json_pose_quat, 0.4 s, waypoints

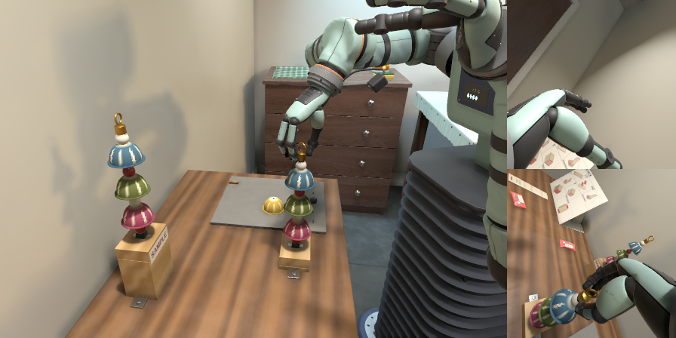R 525 74 240, -1 -1 -100, 94 34 -1, 21, tips 13 22 104, 20 55 105, 5 56 105. L 546 315 475, 94 -35 1, -33 -88 -34, 81, tips 13 10 103, 18 -89 104, 3 -90 105. Base. Camera 690 601 483, -13 -88 -45, -99 16 -1
{"right": {"position": [0.525, 0.074, 0.240], "rotation": [0.000, 0.574, 0.819, -0.005], "gripper": 0.021, "thumb": [0.013, 0.022, 0.104], "index": [0.020, 0.055, 0.105], "middle": [0.005, 0.056, 0.105]}, "left": {"position": [0.546, 0.315, 0.475], "rotation": [0.004, 0.661, -0.245, 0.709], "gripper": 0.081, "thumb": [0.013, 0.010, 0.103], "index": [0.018, -0.089, 0.104], "middle": [0.003, -0.090, 0.105]}, "base": [0.000, 0.000, 0.000]}

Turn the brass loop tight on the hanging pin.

{"right": {"position": [0.526, 0.073, 0.240], "rotation": [-0.004, 0.199, 0.980, -0.004], "gripper": 0.022, "thumb": [0.013, 0.023, 0.104], "index": [0.020, 0.056, 0.105]}, "left": {"rotation": [0.008, 0.659, -0.245, 0.712], "middle": [0.003, -0.089, 0.105]}}
